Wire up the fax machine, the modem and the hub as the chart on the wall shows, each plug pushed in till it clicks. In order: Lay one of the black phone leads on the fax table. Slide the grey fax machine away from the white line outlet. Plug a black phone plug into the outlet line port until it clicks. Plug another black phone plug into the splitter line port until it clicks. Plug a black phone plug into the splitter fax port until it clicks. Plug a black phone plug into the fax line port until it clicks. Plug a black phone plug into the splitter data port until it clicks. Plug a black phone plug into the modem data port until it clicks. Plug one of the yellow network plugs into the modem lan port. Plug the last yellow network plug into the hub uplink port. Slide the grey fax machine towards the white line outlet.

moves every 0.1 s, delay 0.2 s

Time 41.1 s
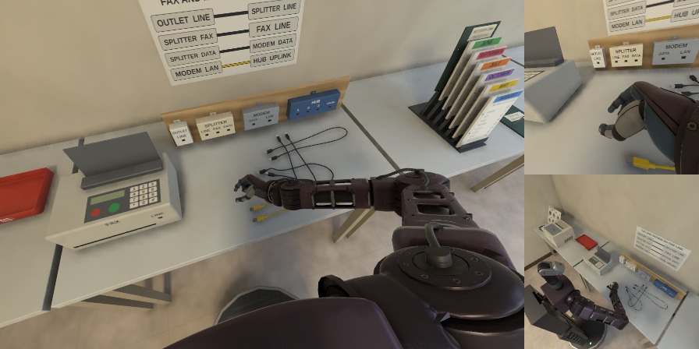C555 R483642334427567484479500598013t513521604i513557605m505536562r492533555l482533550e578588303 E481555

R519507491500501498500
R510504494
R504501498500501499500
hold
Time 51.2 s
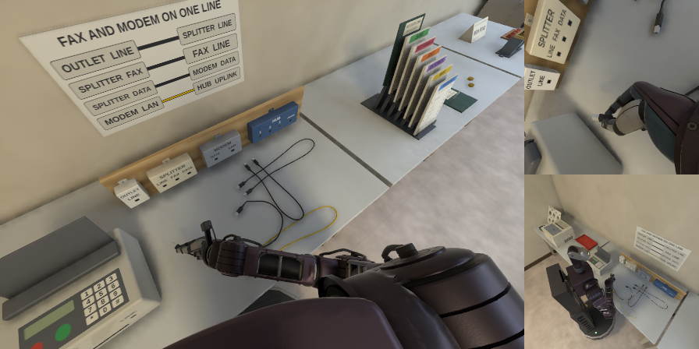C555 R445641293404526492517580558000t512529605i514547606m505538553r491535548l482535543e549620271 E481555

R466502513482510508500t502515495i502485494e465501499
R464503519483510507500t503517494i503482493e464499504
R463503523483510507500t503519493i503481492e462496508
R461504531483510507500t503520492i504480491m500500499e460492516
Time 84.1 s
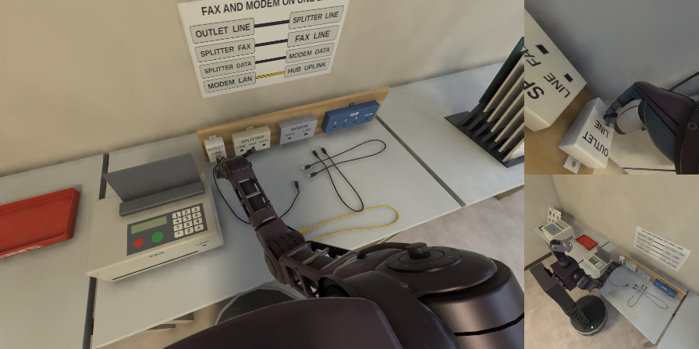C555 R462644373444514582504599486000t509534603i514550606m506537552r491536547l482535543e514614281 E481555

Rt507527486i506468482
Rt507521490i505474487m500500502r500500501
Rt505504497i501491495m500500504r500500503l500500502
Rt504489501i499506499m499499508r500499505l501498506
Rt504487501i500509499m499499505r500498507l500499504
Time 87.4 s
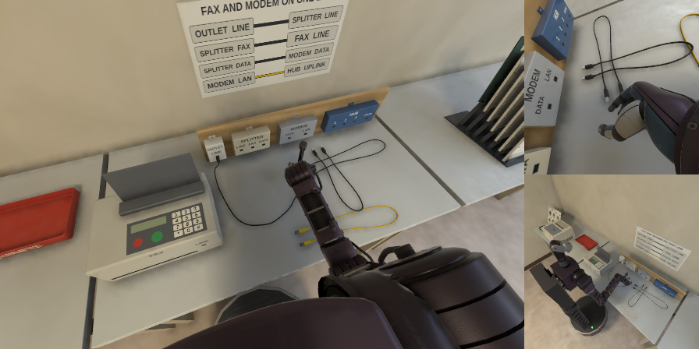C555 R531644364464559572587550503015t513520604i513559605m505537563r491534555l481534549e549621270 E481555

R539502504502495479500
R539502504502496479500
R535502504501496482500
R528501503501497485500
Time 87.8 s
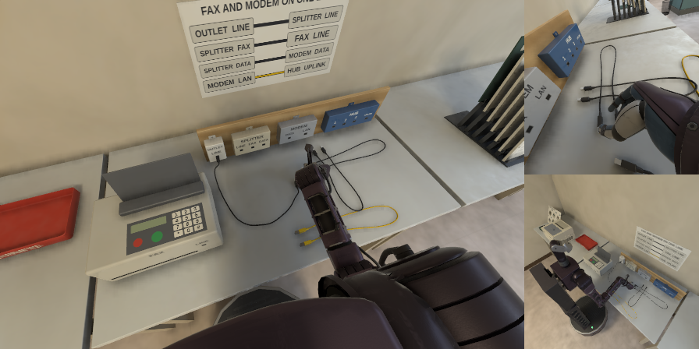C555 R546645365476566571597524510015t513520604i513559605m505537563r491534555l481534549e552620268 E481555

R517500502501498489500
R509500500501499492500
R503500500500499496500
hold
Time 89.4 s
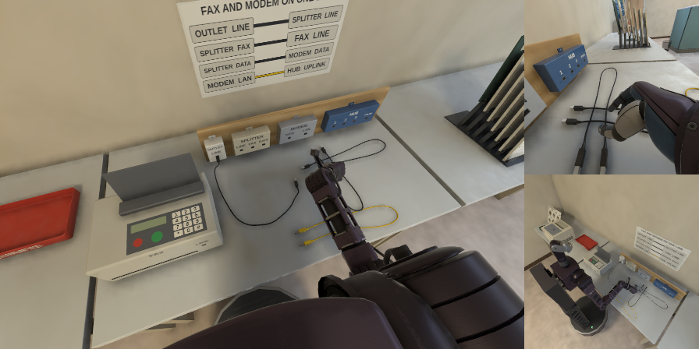C555 R558646367489570571599501515015t513520604i513559605m505537563r491534555l481534549e559619267 E481555

R496496496501500499500 B478548500
B476552500
B477550499
B481541499
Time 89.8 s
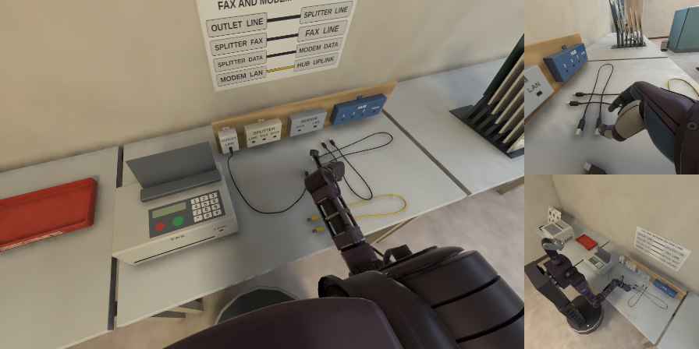C555 R558645367489570571599500515015t513520604i513559605m505537563r491534555l481534549e559619267 E481555

B486528500
B493513501
hold
hold
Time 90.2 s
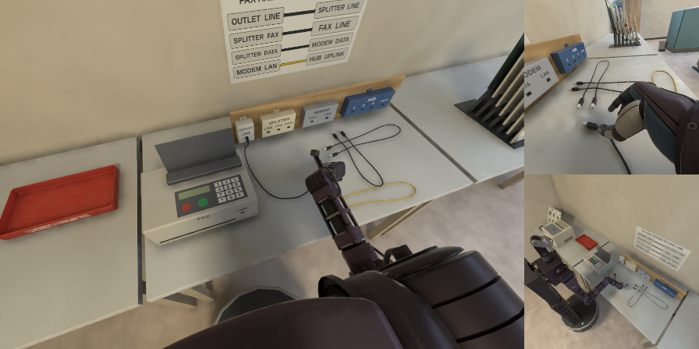C555 R559645367489569571599500515015t513520604i513559605m505537563r491534555l481534549e561619269 E481555

hold
R498499499
hold
hold
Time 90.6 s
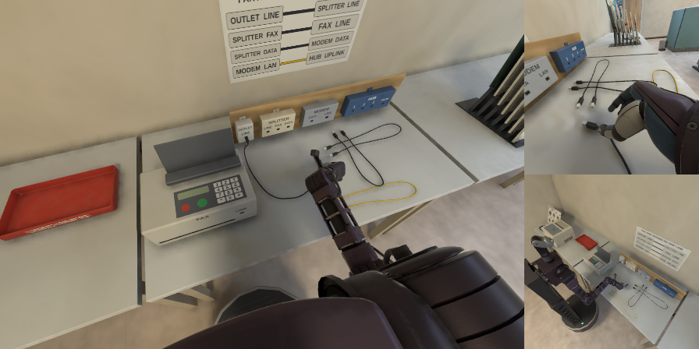C555 R559646367489570571599500515015t513520604i513559605m505537563r491534555l481534549e559619267 E481555

hold
R499502504
R498504508
R497509513
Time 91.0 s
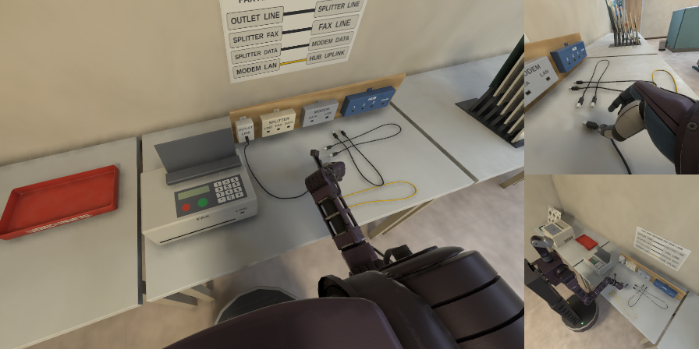C555 R559646367489570571599500515015t513520604i513559605m505537563r491534555l481534549e559619267 E481555

R497512516500499500500
R497514517
R497515517
R497515513
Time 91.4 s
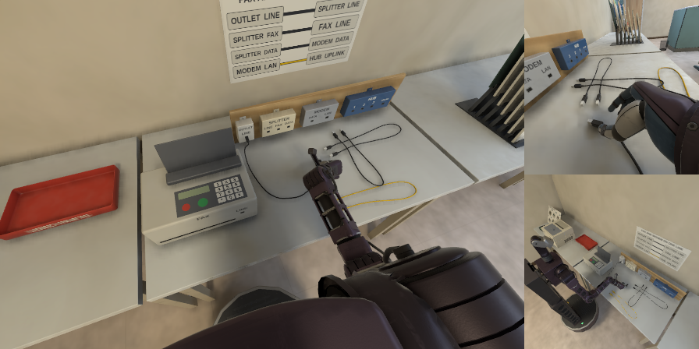C555 R558649372489570571599500516015t513520604i513559605m505537563r491534555l481534549e557619271 E481555

R498513509
R499510504
R499508502
R499505500
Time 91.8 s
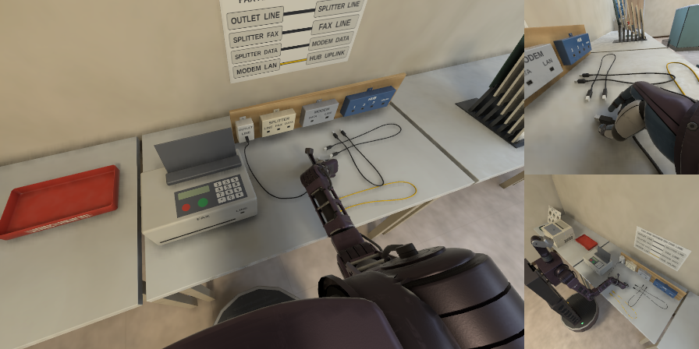C555 R557655377488570571599500516015t513520604i513559605m505537563r491534555l481534549e554618276 E481555

R499503500
hold
hold
Rt500504500i500496500l501499501
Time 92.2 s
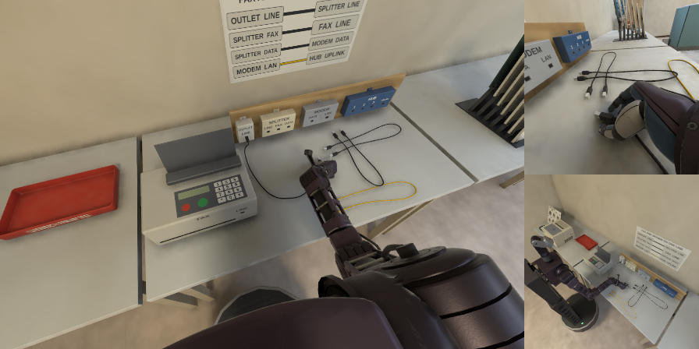C555 R557657377488570571599500516015t513520604i513559605m505537563r491534555l481534549e553618277 E481555

hold
Ri500496500
Rt499503500i500496500
Rt499503500i500496500
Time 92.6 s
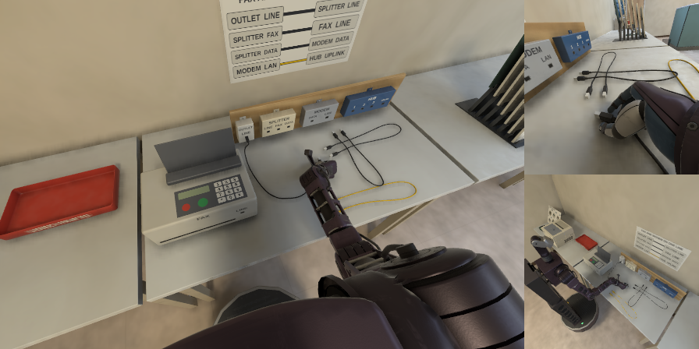C555 R557657377488570571599500516011t513523604i513556605m505537563r491534555l482533550e553618277 E481555

Rt499503500i500495500
Rt499504500i500495500
Ri500495500
Rt500504500i501495500
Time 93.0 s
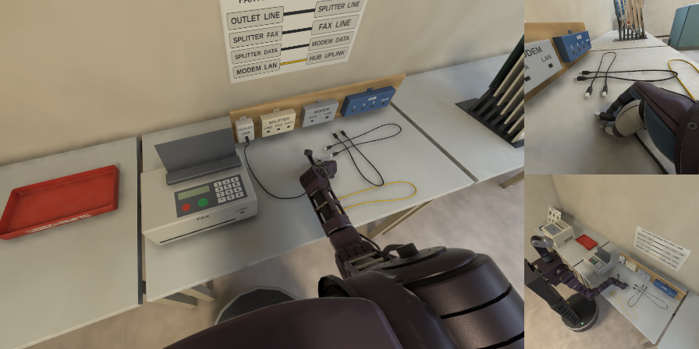C555 R557657377488570571599500516005t513526604i513551605m505537563r491534555l482533550e553618277 E481555

Rt499504500
Rt500504499i501495498m500500499
Rt500510496i502489495m500500497r500500498l500500498
Rt501515494i503485493l501500498
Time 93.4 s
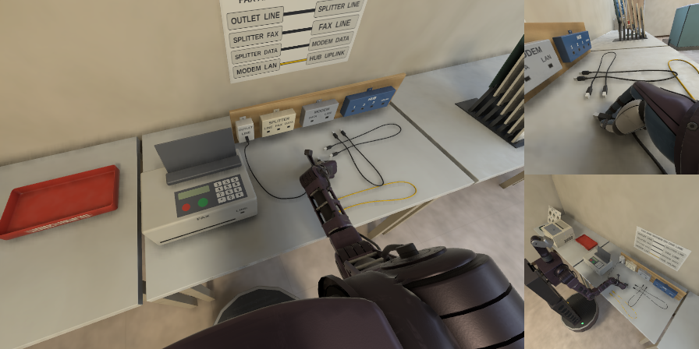C555 R557657377488570571599500516002t513528605i514548606m505537563r491534555l482533550e553618277 E481555

Rt500511497i501489497m500500497r500500497l501500498
Rt500509498i500492498m500500497l501500498
Rt500508498r500500498
Rm500500497r500500498l500500498
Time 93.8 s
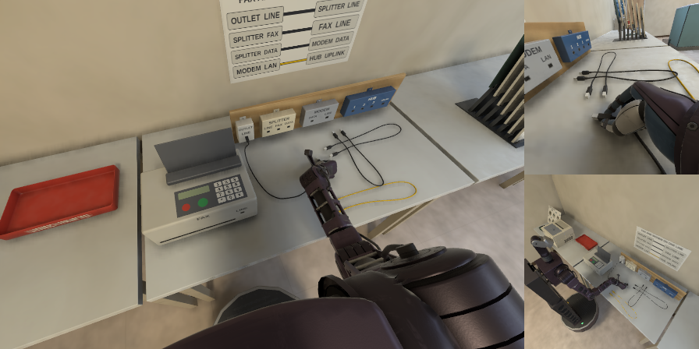C555 R557657377488570571599500516000t513529604i516546605m505537560r491534553l482533548e553618277 E481555

Rr500500498l500500498
hold
Rm500500498r500501498l500501498
R499498500
R499495500
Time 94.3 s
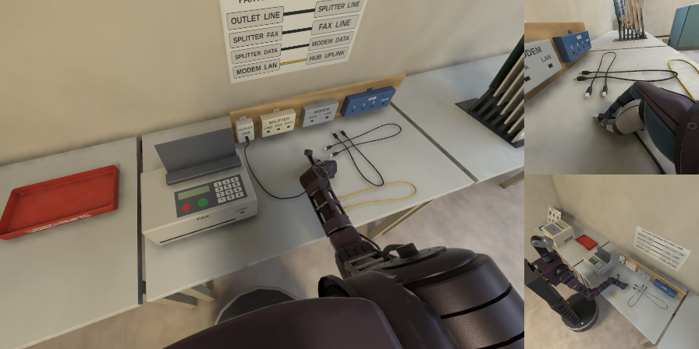C555 R557657377488570571599500516001t513529604i514547606m505537556r492533550l482533545e553618277 E481555

R499490500
R500484499m500500499r500501499l500501499
R500480499e508498500
R500480500
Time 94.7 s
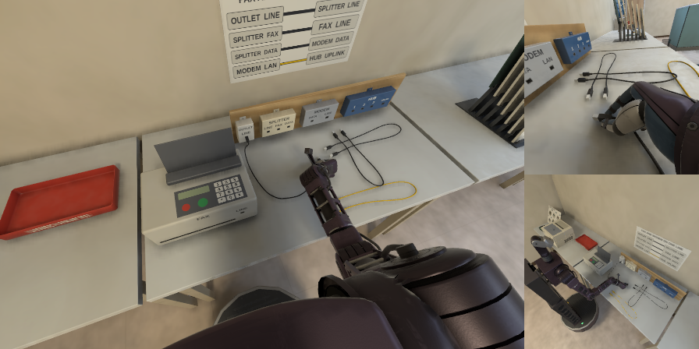C555 R557655377488570571599500516001t513529604i514547606m505537554r492534549l482534544e553618277 E481555

R499483500
R499487500
R499491500
hold
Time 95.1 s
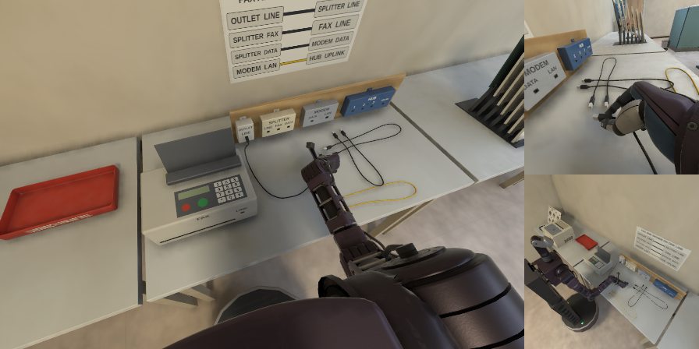C555 R557648377488570571599500516001t513529604i514547606m505537553r492535548l482535543e555617277 E481555

hold
hold
hold
B499495503
B498486509
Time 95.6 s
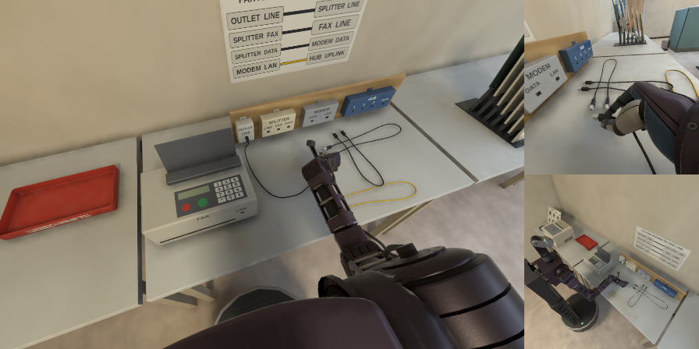C555 R557646377488570571599500516001t513529604i514547606m505537553r492535548l482535543e556617277 E481555

B497474515
B495464521
B494455526
B493448531
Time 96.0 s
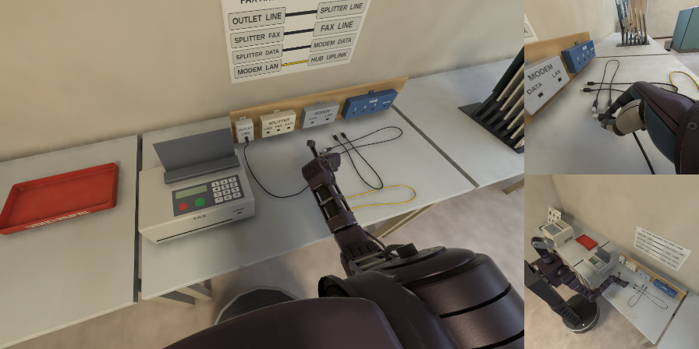C555 R558646378489570571599500516001t513529604i514547606m505537553r492535548l482535543e557617277 E481555

B493443534
B492438537
Rt502508498r500501499 B492435538
B493435538
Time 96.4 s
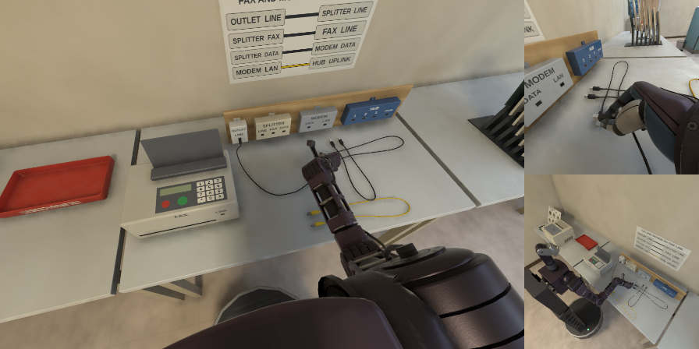C555 R558646378488570571599500516001t513529604i514547606m505537553r492535548l482535543e554617276 E481555

B493438537
B493442534
B493448531
B494455527
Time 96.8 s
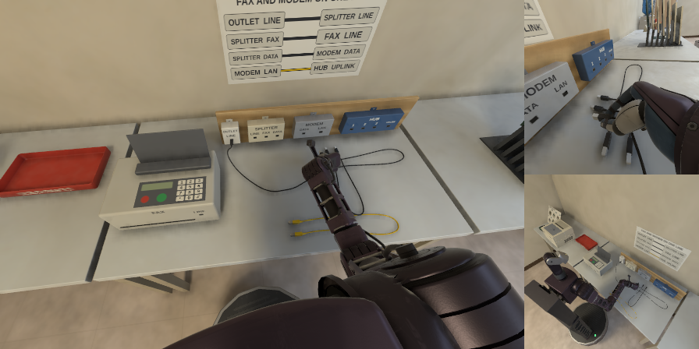C555 R557647377488570571599500516001t513529605i514547606m505537553r492536547l482535543e553617275 E481555

B495463522
B497473516
B498483510
R498499499
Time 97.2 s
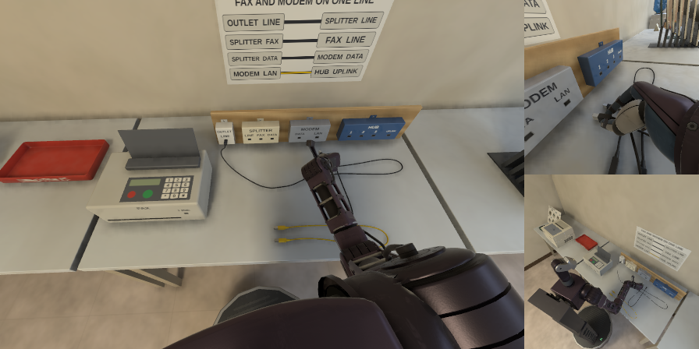C555 R556647377488570571599500516001t513529605i514547606m505537553r492536547l482535543e553617276 E481555

hold
hold
hold
hold
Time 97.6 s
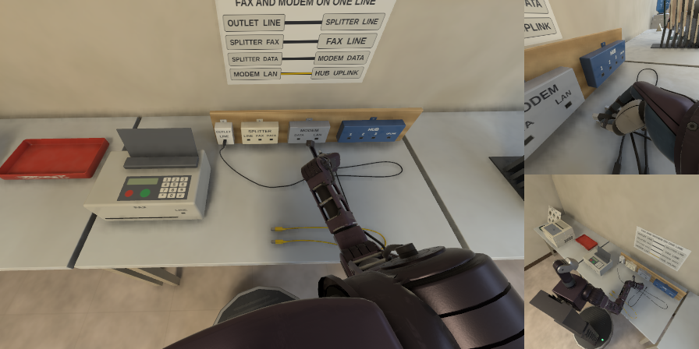C555 R557646377488570571599500516001t513529605i514547606m505537553r492536547l482535543e556617277 E481555

hold
hold
hold
R498499500500500502500
R496499500499501505500
